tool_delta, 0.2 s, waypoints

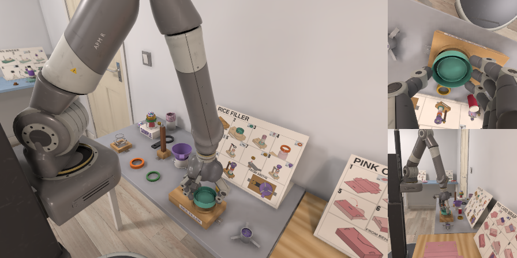R 57 564 535, 4 99 10, -90 0 44, 78, tips 0 -52 176, 30 40 177, 0 49 178, -30 39 178. Camera 654, 2 49 87, 100 -3 0

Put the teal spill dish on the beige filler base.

R500501511500499500485t500515498i500494499m500484498r500496500
